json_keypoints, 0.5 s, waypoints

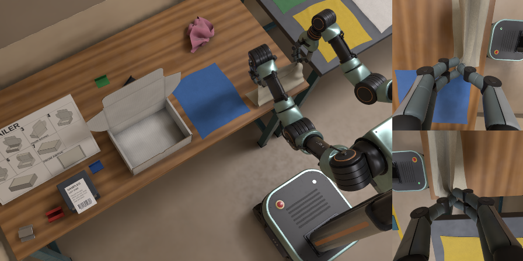R 585 -102 925, 0 20 -98, 100 0 0, 0, tips 0 -11 144, 12 -1 146, -12 -1 145. L 584 107 924, 0 -20 -98, -100 0 0, 0, tips 0 7 145, 12 -5 146, -12 -3 146. Base. Camera 56 866 2476, 28 -25 -93, -54 -84 6
{"right": {"points": [585.2, -126.3, 1042.3, 574.8, -102.3, 924.7, 594.8, -102.3, 924.7], "thumb": [0.0, -10.8, 144.1], "index": [11.5, -0.9, 145.9], "middle": [-11.5, -0.6, 145.0]}, "left": {"points": [583.3, 130.8, 1041.7, 573.7, 107.0, 924.1, 593.7, 107.1, 924.1], "thumb": [0.0, 7.4, 144.8], "index": [11.5, -4.6, 146.4], "middle": [-11.5, -2.6, 145.6]}, "base": [0.0, 0.0, 0.000]}

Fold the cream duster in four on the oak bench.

{"right": {"points": [575.4, -124.9, 1009.9, 565.1, -98.1, 892.9, 585.1, -98.1, 892.9], "thumb": [0.0, 15.0, 128.8], "index": [11.5, -21.3, 133.5], "middle": [-11.5, -18.9, 133.7]}, "left": {"points": [567.6, 136.4, 1009.6, 558.2, 109.7, 892.5, 578.2, 109.7, 892.6], "thumb": [0.0, -19.4, 127.9], "index": [11.5, 17.4, 133.9], "middle": [-11.5, 17.4, 133.8]}, "base": [0.1, 0.0, 0.000]}
